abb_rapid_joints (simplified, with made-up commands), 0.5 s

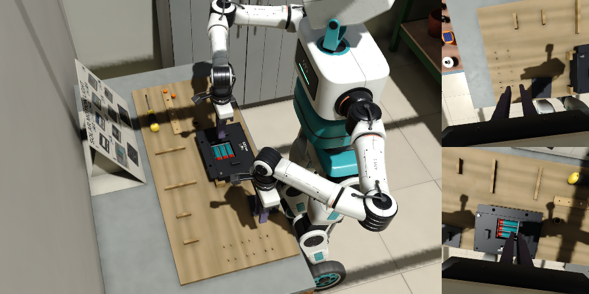R joints 97 13 -94 95 -84 87 77, 418 0 978, 0 0 -100, 8 -100 0, 8. L joints 87 78 -82 120 -88 95 47, 368 353 985, 0 0 -100, 7 -100 0, 23. Torso joints 393. Base. Camera 665 1165 2312, -13 -63 -76, -98 20 0
T_ROB_R: MoveAbsJ [96.8,13.3,-94.3,95.3,-83.7,86.6,77.1], v10, fine, tool0;
T_ROB_R: g_MoveTo 8.0;
T_ROB_L: MoveAbsJ [87.5,78.1,-82.0,120.3,-87.6,95.0,46.6], v10, fine, tool0;
T_ROB_L: g_MoveTo 23.0;
Set_torso [392.6];
Set_base [0.0,0.0,0.0];

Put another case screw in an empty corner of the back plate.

T_ROB_R: MoveAbsJ [96.2,-3.2,-93.9,93.9,-84.0,85.1,92.2], v300, fine, tool0;
T_ROB_R: g_MoveTo 7.1;
Set_base [0.2,-0.1,0.0];
